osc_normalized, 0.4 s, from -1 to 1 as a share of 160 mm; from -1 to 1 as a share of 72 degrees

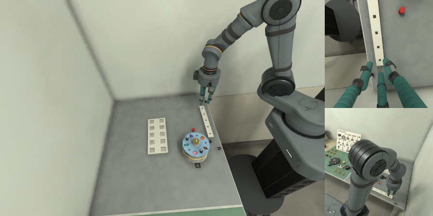R 389 -249 83, 1 0 -100, 81 59 1, 31. Base. Camera 597 338 711, 3 -67 -74, -100 5 -9

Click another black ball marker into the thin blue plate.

[-0.170, -0.289, -0.180, -0.002, 0.002, -0.020, 0.52, 0.000, 0.000, 0.000]
